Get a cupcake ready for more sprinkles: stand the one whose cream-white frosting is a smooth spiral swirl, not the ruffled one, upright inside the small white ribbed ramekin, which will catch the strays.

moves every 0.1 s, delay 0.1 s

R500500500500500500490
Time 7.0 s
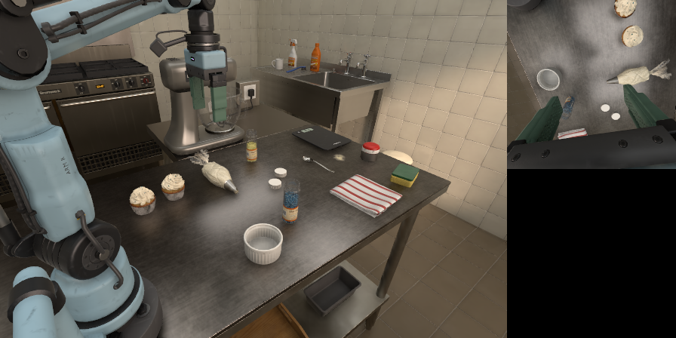C530 R479546396500600500444500583094

R493504504
R482511511
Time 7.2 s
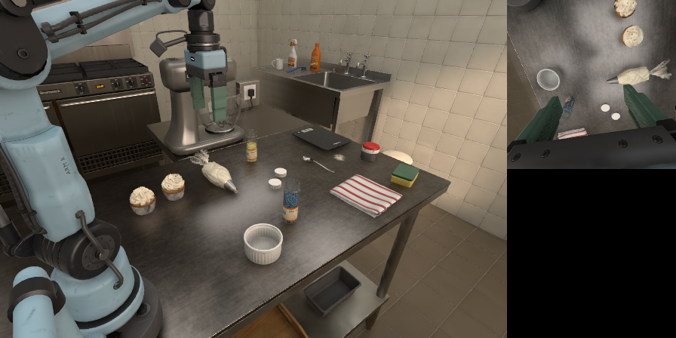C530 R478546397500600500444500583094

R471519519
R465526523
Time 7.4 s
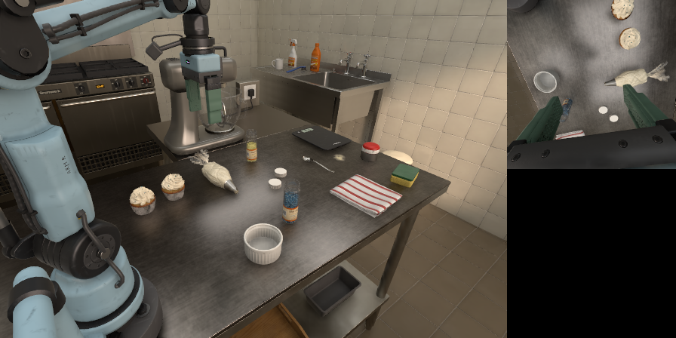C530 R473550400500600500444500583084

R464531524
R464534523
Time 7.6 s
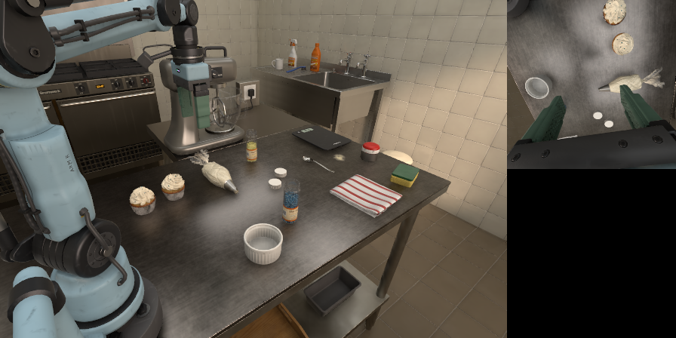C530 R466556405500600500444500583084

R466537522
R468540521
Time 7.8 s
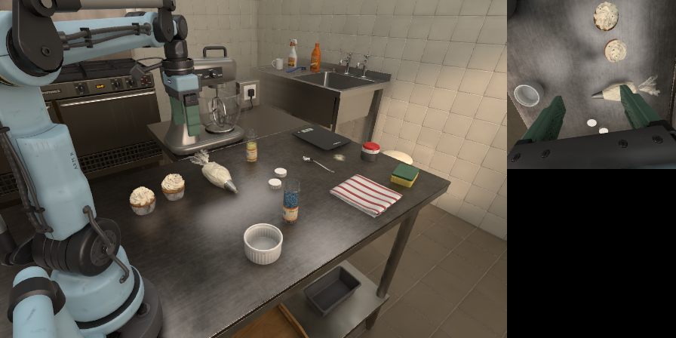C530 R459563409500600500444500583084

R471542519
R473543517
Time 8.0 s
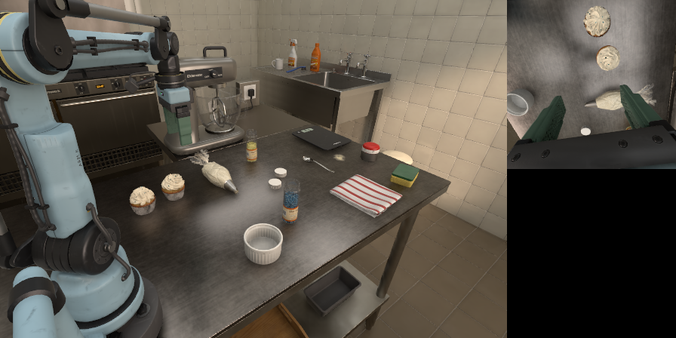C530 R453571413500600500444500583084

R476544515
R481542512
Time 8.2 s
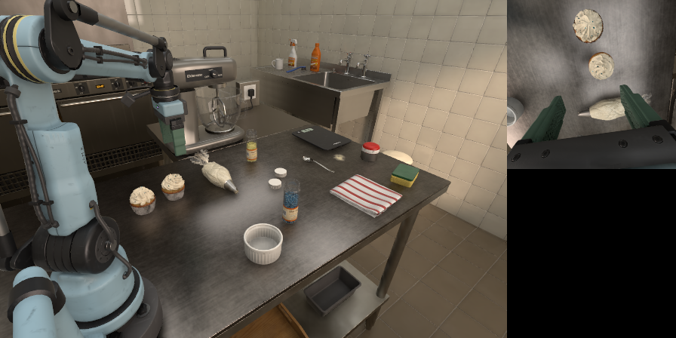C530 R448580416500600500444500583084

R487537509
R491530506
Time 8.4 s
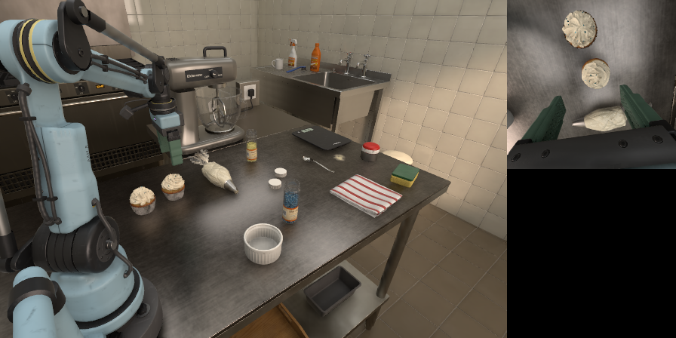C530 R445588418500600500444500583084

R495520503
R497509501
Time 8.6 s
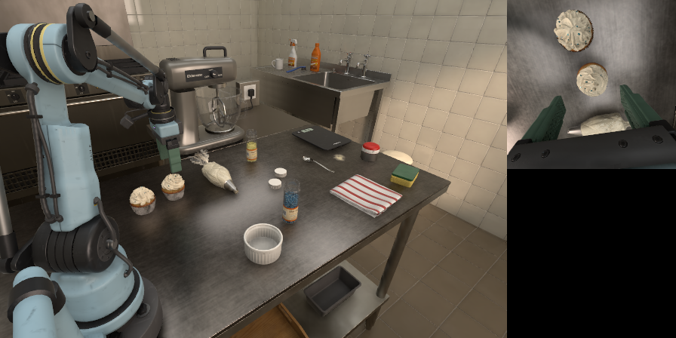C530 R444593419500600500444500583084

hold
hold
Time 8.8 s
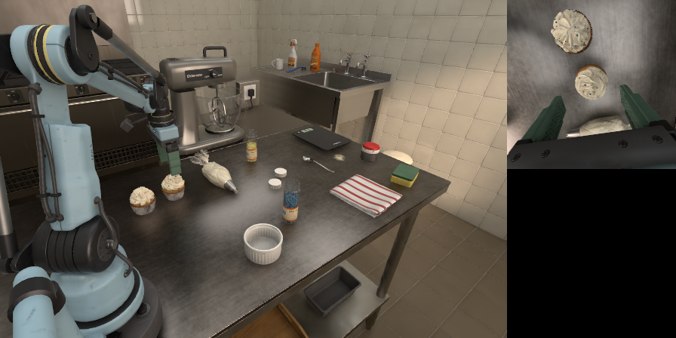C530 R443593419500600500444500583084

R500501500
R500509500
R500518500
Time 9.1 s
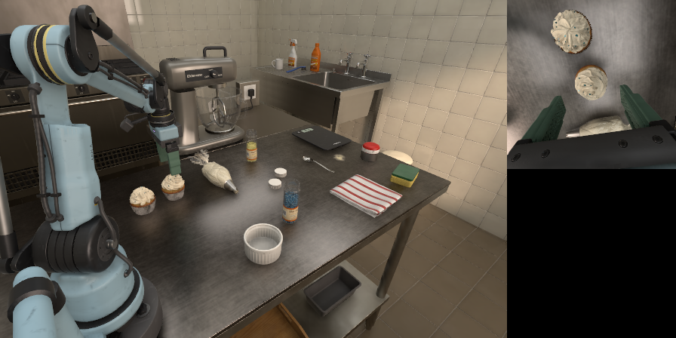C530 R443594419500600500444500583084

R500525500
R500527500
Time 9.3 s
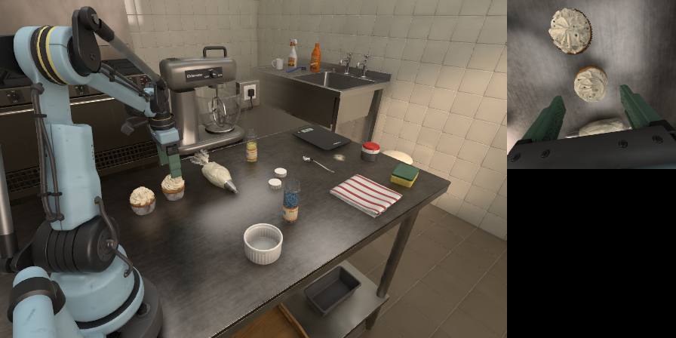C530 R443598419500600500444500583084

R500525500
R499521500
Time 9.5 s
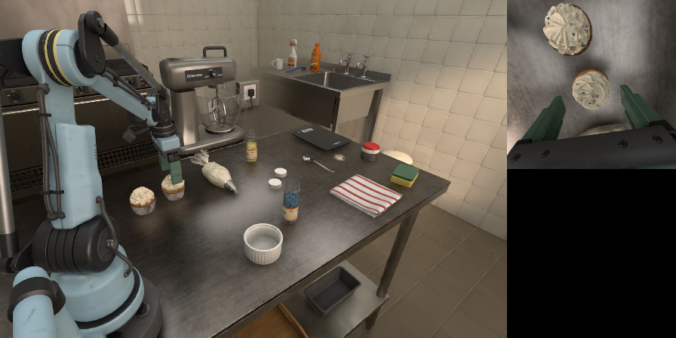C530 R443603419500600500444500583084

R499516500
R500512500
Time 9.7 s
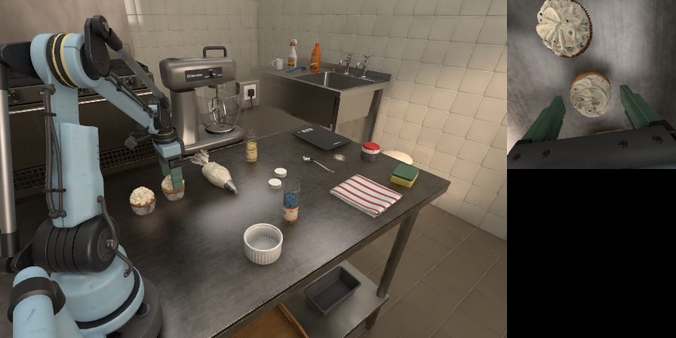C530 R443607419500600500444500583084

R500506500
hold
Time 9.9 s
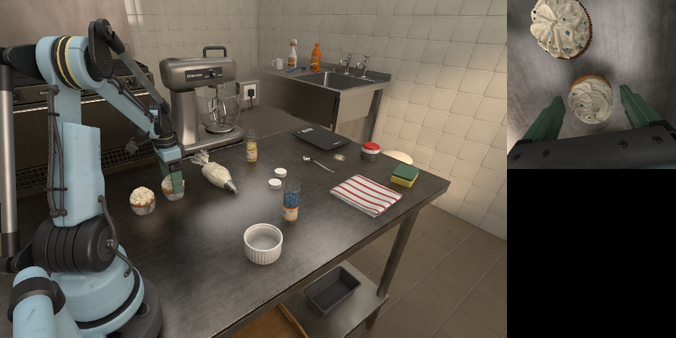C530 R443609419500600500444500583084

R500500500
hold
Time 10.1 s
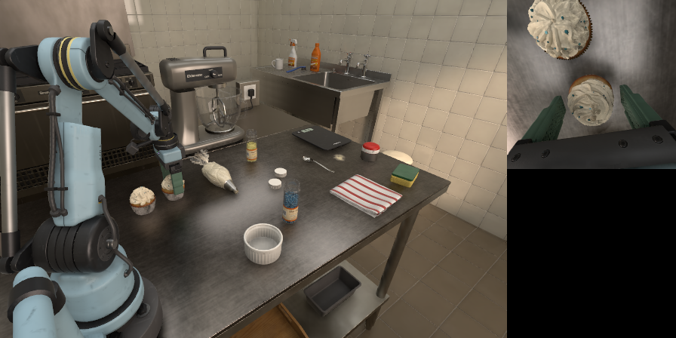C530 R443610419500600500444500583084

hold
R500500500500500500465
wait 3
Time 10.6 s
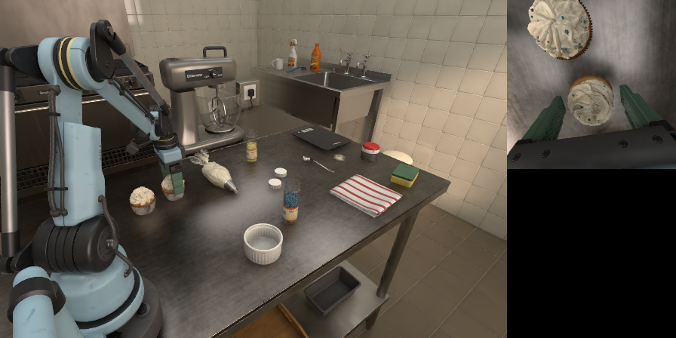C530 R443610419500600500444500583076

hold
hold
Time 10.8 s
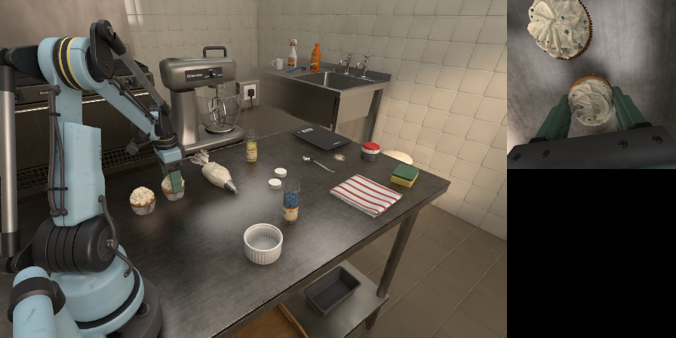C530 R443610419500600500444500583050

hold
hold
R500495500
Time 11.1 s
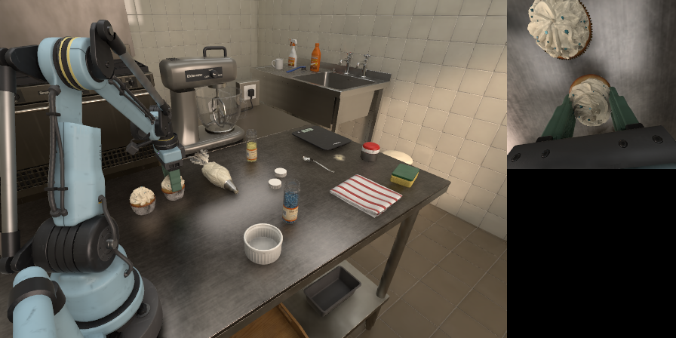C530 R443610419500600500444500583050

R500486500
R502473498
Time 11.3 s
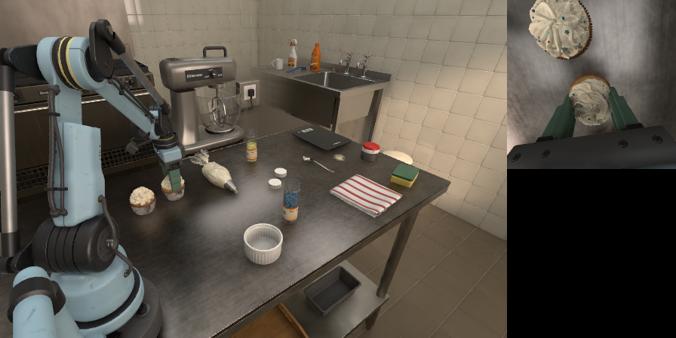C530 R443608419500600500444500583049

R506462495
R515459488
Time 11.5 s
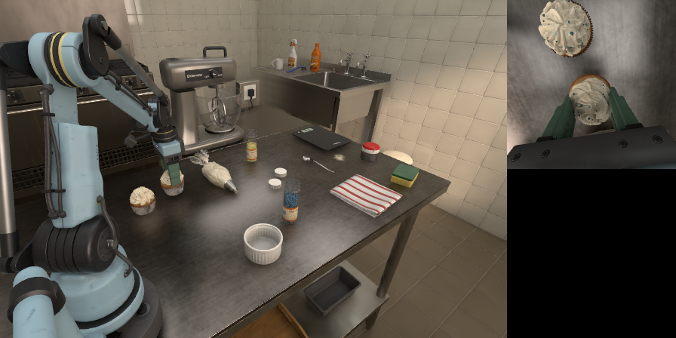C530 R444600418500600500444500583049

R527463478
R538474468
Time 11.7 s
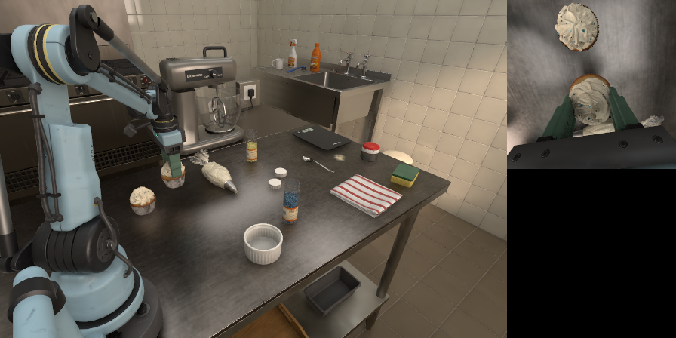C530 R449593414500600500444500583049

R545486463
R547495461
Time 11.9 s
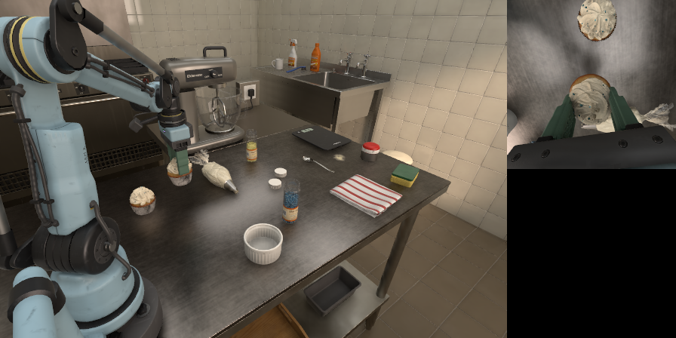C530 R457589407500600500444500583049

R547499461
R548501460
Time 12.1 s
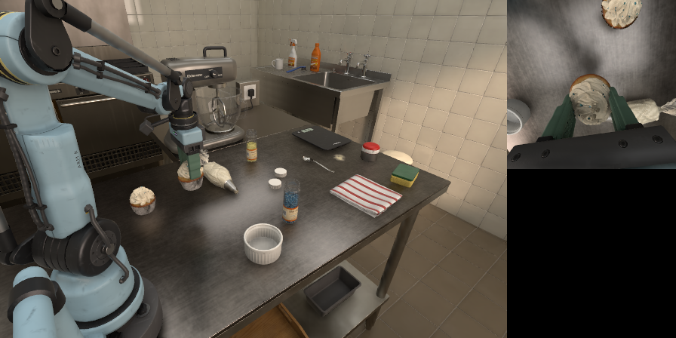C530 R467589400500600500444499583049

R548501461
R548501461
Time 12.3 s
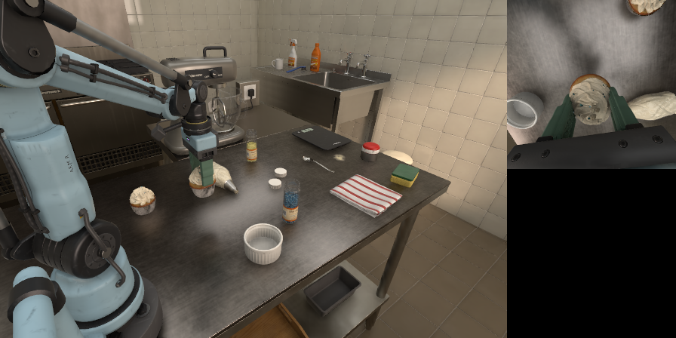C530 R476589392499600501444499583049

R547500461
R548500461
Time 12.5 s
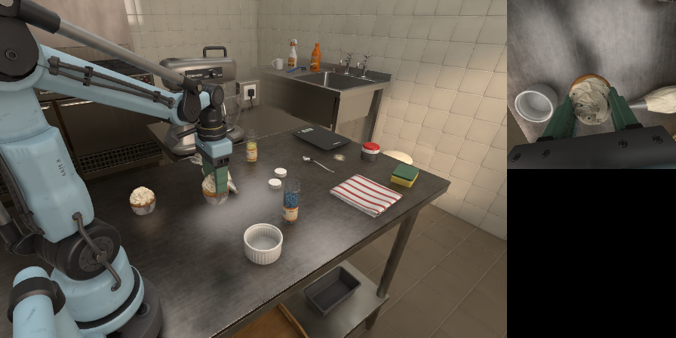C530 R485589384499600501444499583049

R548500461
R545501463
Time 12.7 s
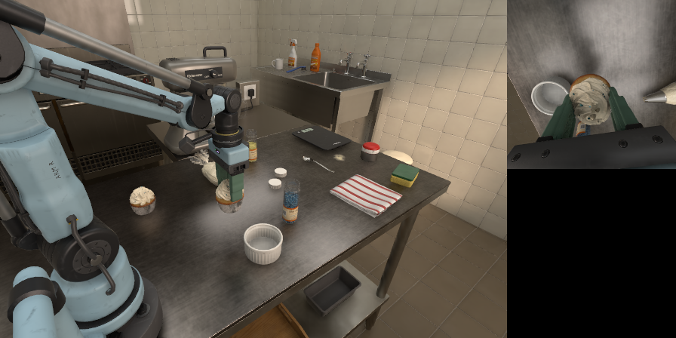C530 R495589377499600501444499583049

R542502466
R534505473
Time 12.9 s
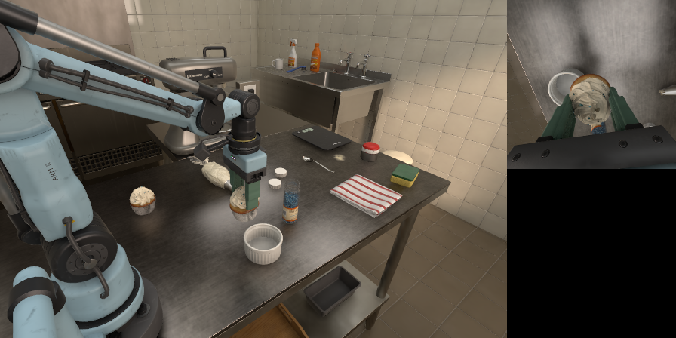C530 R503589370499600501444499583049

R525509480
R514509488
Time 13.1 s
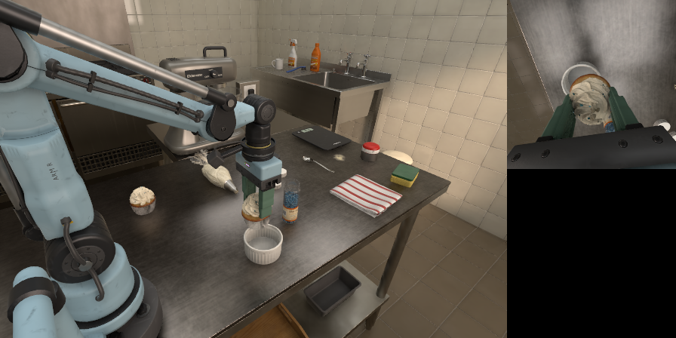C530 R508591365500600500444499583049

R507505495
hold
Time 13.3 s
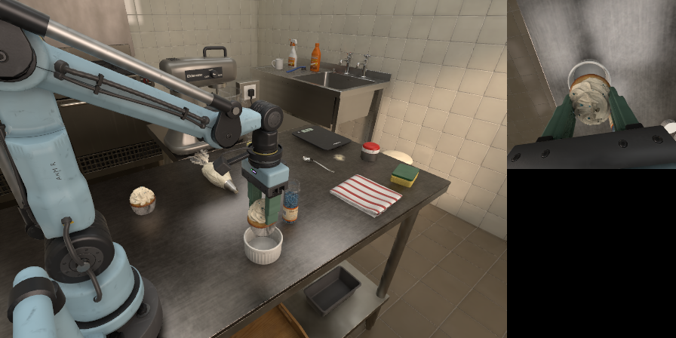C530 R510592364500600500444500583049

hold
hold
R500510500
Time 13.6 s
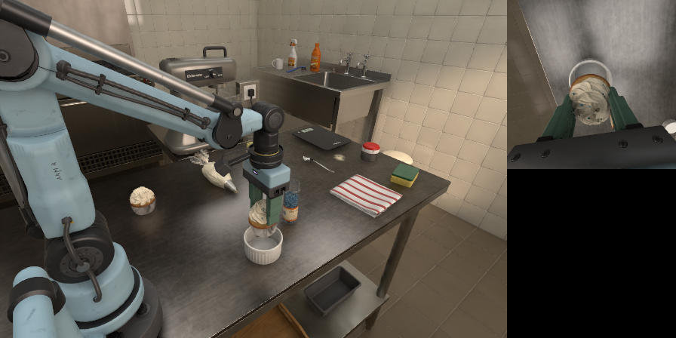C530 R510592364500600500444500583049

R500519499
R500525499
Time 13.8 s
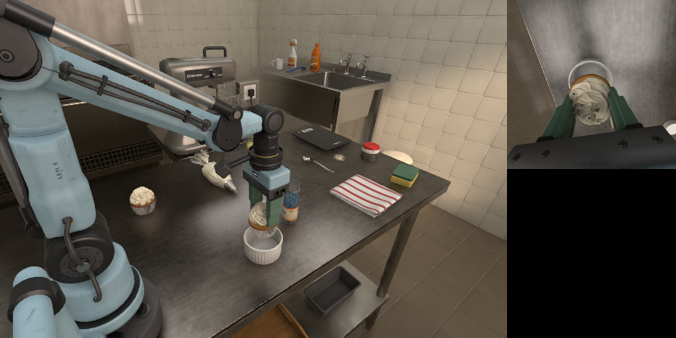C530 R510596364500600500444500583049

R500524500
R500521500
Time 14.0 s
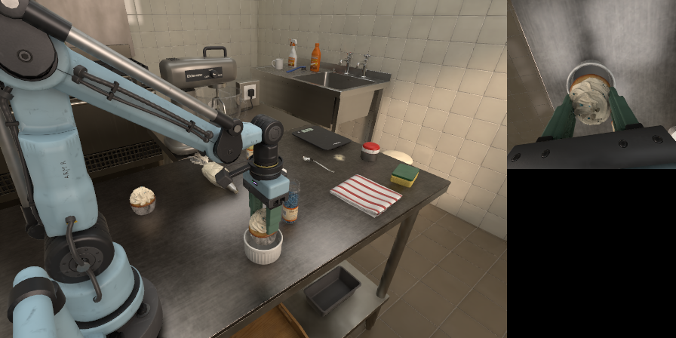C530 R510601364500600500444500583049

R500517500
R500513500
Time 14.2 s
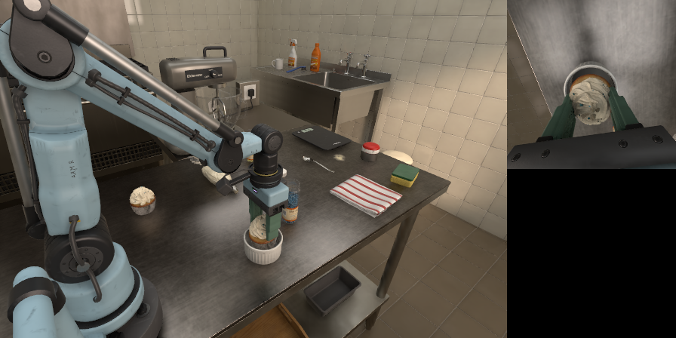C530 R510604364500600500444500583049

R500509500
R500504500
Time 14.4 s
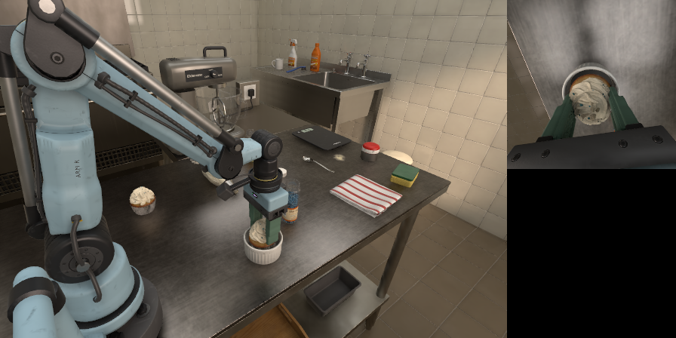C530 R510606364500600500444500583049

hold
hold
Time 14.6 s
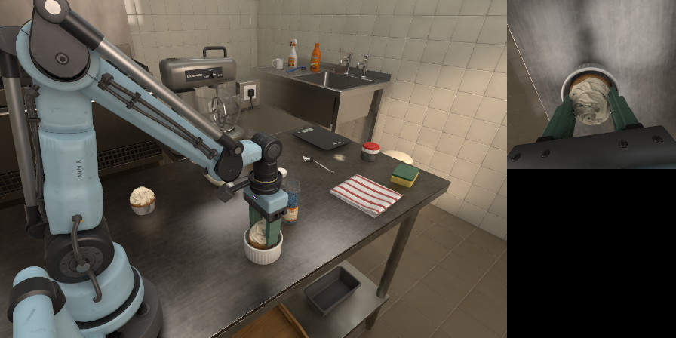C530 R510607364500600500444500583049

R500500500500500500523
hold
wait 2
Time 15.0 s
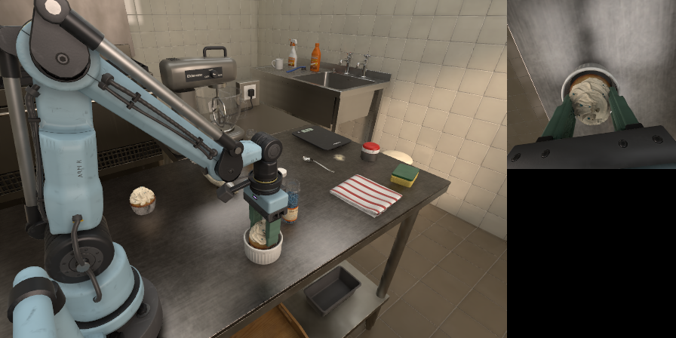C530 R510607364500600500444500583061

hold
hold
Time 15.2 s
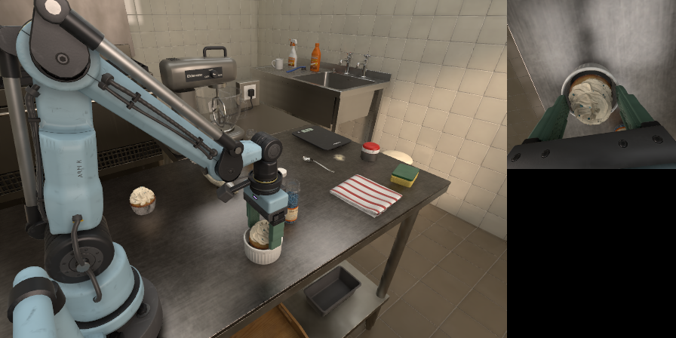C530 R510607364500600500444500583072

R500498500
R500489500
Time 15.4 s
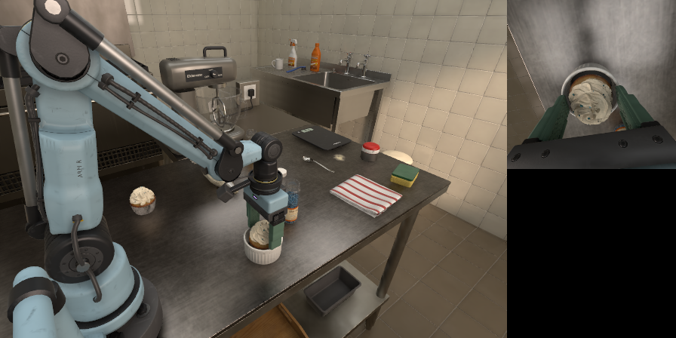C530 R510607364500600500444500583072

R500478500
R500466500
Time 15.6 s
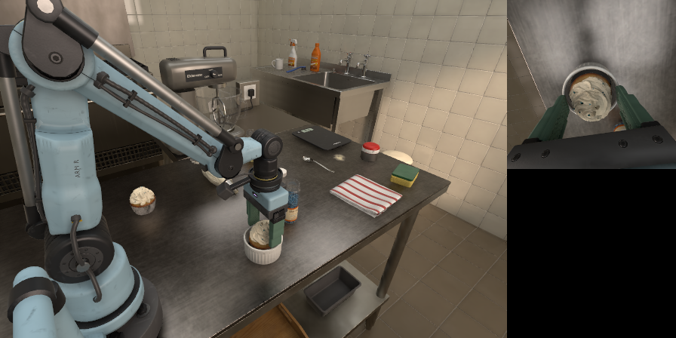C530 R510603364500600500444500583072

R500460500
R500459500
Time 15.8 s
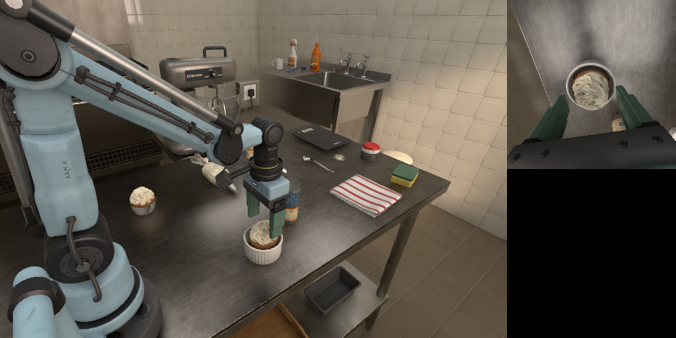C530 R510595364500600500444500583072

R500462500
R500469500
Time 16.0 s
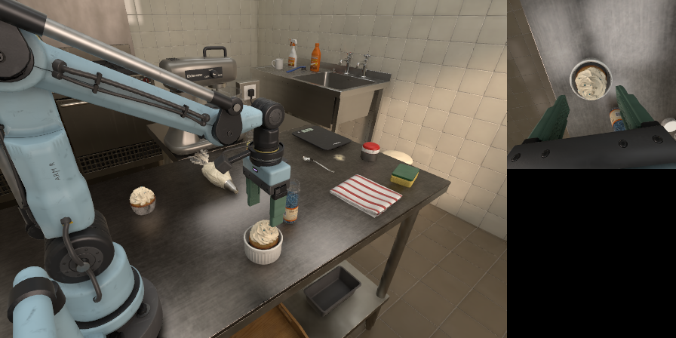C530 R510587364500600500444500583072

R500476500
R500487500
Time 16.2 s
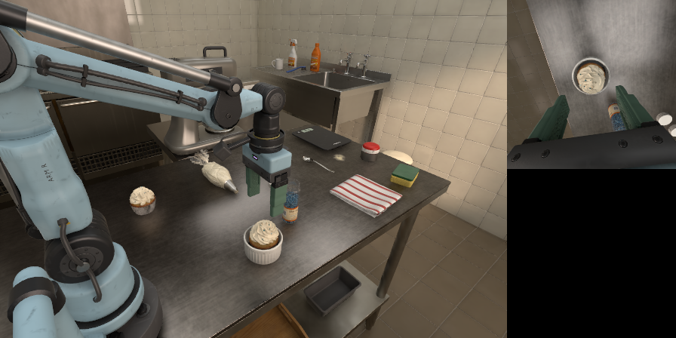C530 R510582364500600500444500583072

R500495500
hold
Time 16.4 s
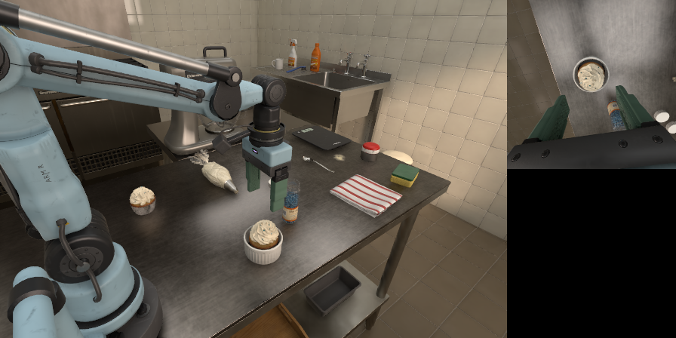C530 R510581364500600500444500583072

hold
hold
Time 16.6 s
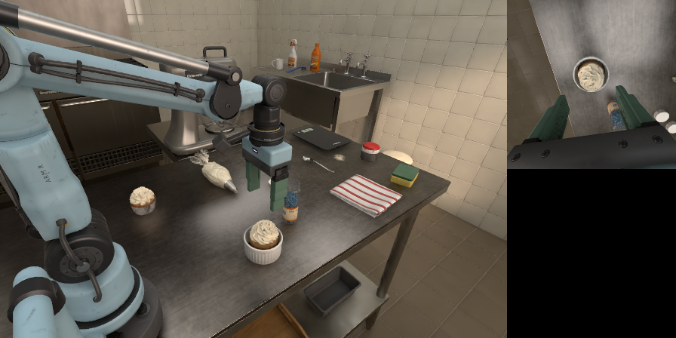C530 R510581364500600500444500583072

hold
hold
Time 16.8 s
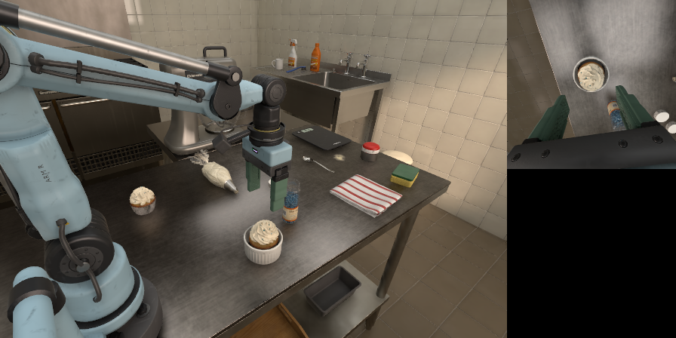C530 R510581364500600500444500583072

hold
hold
